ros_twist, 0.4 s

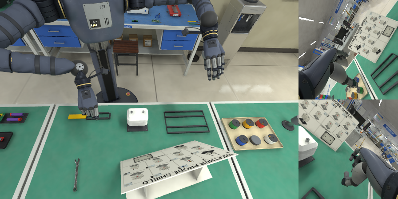R 510 -166 167, 23 -2 -97, 97 -8 23, 25, tips 17 19 107, 17 75 107, 6 44 74, -10 40 66, -21 39 59. L 610 347 346, 42 10 -90, -77 56 -30, 92, tips 15 6 124, 21 -101 125, 4 -100 126, -12 -101 122, -27 -97 106. Camera 900 -137 763, -50 32 -80, 45 89 8

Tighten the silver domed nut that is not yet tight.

right_twist: {linear: {x: -0.062, y: -0.205, z: -0.026}, angular: {x: 0.01, y: -0.22, z: -0.22}}
right_gripper: {position: 0.025}
right_thumb: {thumb_x: 0.000, thumb_y: 0.000, thumb_z: 0.000}
right_index: {index_x: 0.000, index_y: 0.000, index_z: 0.000}
right_middle: {middle_x: 0.000, middle_y: 0.000, middle_z: 0.000}
right_ring: {ring_x: 0.000, ring_y: 0.000, ring_z: 0.000}
right_little: {little_x: 0.000, little_y: 0.000, little_z: 0.000}
left_twist: {linear: {x: 0.000, y: 0.000, z: 0.000}, angular: {x: 0.00, y: 0.00, z: 0.00}}
left_gripper: {position: 0.091}
left_thumb: {thumb_x: 0.000, thumb_y: 0.000, thumb_z: 0.000}
left_index: {index_x: 0.000, index_y: 0.000, index_z: 0.000}
left_middle: {middle_x: 0.000, middle_y: 0.000, middle_z: 0.000}
left_ring: {ring_x: 0.000, ring_y: 0.000, ring_z: 0.000}
left_little: {little_x: 0.000, little_y: 0.000, little_z: 0.000}
